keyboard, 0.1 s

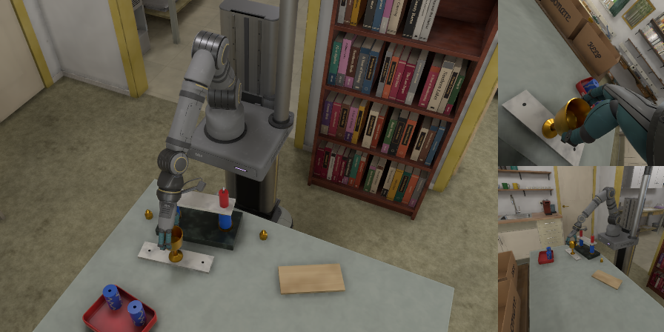R -211 1043 716, 0 100 0, -24 0 -97, 52, tips 13 5 105, 18 70 105, 4 70 105. Base. Camera 1954, 0 73 69, 100 0 0

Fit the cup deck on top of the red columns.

> r4 x16 thumb 1 3 -2 index 0 -2 -1 middle 0 -2 0
